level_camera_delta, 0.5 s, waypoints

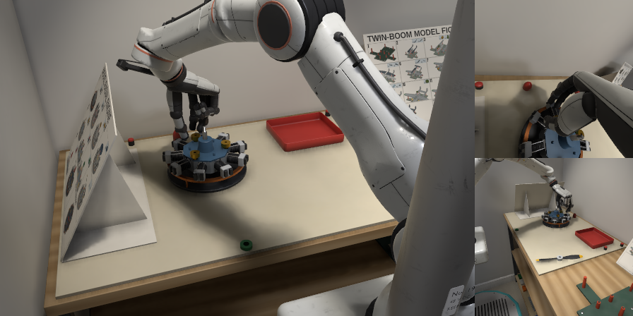R -136 528 1027, 0 100 0, 46 0 89, 33, tips 23 41 176, 33 95 178, 9 95 178, -14 57 94, -30 56 84. Base. Camera 628, -1 52 86, 100 2 0

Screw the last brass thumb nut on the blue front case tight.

R518500470500500500502t498497500i500500500m500500500r500500500l500500500 B500500500
